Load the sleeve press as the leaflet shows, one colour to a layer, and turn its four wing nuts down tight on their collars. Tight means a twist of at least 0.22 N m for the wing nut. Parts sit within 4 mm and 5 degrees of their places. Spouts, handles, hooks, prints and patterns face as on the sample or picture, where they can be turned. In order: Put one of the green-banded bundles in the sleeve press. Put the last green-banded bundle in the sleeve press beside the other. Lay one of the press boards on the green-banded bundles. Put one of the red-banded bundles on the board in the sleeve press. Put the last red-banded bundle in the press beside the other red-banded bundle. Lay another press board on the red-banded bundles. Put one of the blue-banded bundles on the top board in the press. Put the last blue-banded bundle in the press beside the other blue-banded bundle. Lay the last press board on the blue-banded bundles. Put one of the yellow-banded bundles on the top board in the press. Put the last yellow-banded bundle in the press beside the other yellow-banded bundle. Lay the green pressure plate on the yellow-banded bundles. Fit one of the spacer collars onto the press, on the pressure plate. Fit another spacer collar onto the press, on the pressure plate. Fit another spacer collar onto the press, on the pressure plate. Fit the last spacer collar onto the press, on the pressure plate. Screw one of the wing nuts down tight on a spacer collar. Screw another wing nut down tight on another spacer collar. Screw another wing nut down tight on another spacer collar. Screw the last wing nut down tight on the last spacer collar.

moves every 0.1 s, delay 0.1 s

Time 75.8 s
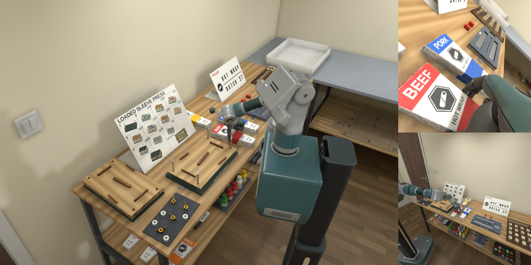C537 R546751578501600499551500586068t515505625i523589625m506587625r490540566l479539560e602661537

Rt500503500i500499500m500499500
Rt500513500i500494500m500497499r500500498l500500498
Rt501522499i500488500m500492498r500500497l501500497
Rt501524498m500489498r500500497
R501498499t501525498i499487500m500487498r500500497l501501497
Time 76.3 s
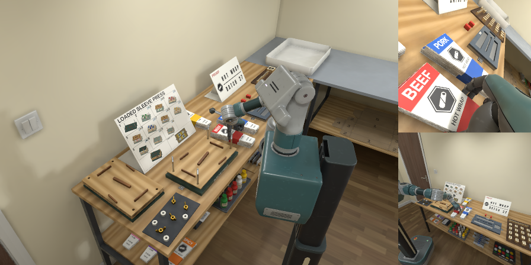C537 R546751578501600499551500586066t515506625i524588625m506587625r490540564l479539558e602661537

R501490499r500500497
R500479499501501500500r500500497l500500498
R500465499r500500497l500500498
R501454497500503501500
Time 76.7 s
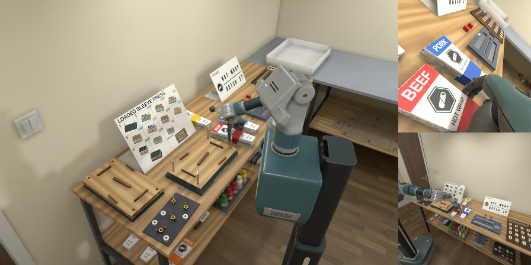C537 R546746578501600500552500586066t515506625i524588626m506586625r490540560l479540555e605661536

R506448492500507500500t502525497r500501497l500501498
R510449485500512500500
R514459478500516500500e512503493
R516471474500518500500r500501499l500501498e510504494
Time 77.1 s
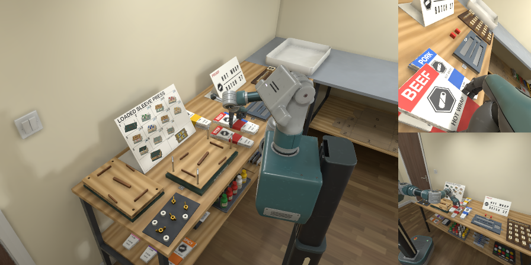C537 R549726574500600499561500579066t515507624i524588626m506586625r490541557l478541553e612661532

R518483472500520500500e506499496
R518489472499520500500e505492497
R518493472499520499500r499501499e505488498
R518495472500520499500
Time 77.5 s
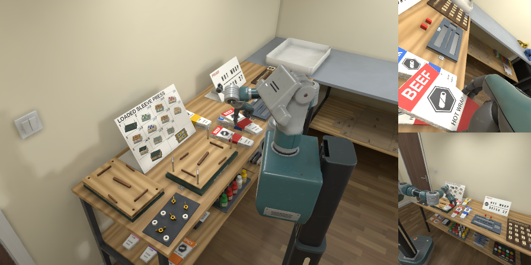C537 R556719564500600499580501560066t515507624i524588626m506586625r490542557l478541551e615659531

R518496472500521499500
R518496472500521500500
R517495471499520500500
R515496470499520500500e503466496
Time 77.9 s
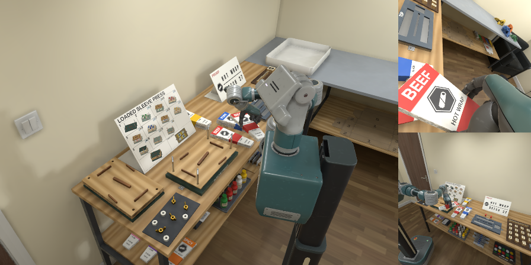C537 R563717553500600500594500534066t515507624i524588626m506586625r489542556l478542551e618657528

R513496468499520500500e502464496
R509497466500520500500e499473497
R504498464500520500500e497483499
R499499462499520500500e494483501
